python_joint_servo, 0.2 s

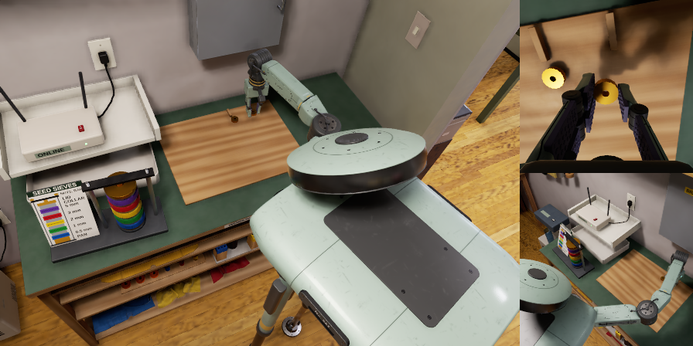R joints 66 96 -87 67 -86 95 -154, 767 -335 865, 0 0 -100, -40 -92 0, 27. Torso joints 618. Base. Camera -50 462 1975, 40 -44 -80, -64 -76 11
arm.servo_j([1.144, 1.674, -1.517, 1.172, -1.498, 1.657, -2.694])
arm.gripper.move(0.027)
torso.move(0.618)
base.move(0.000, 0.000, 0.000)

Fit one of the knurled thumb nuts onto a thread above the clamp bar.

arm.servo_j([1.160, 1.709, -1.482, 1.305, -1.462, 1.688, -2.657])
arm.gripper.move(0.019)
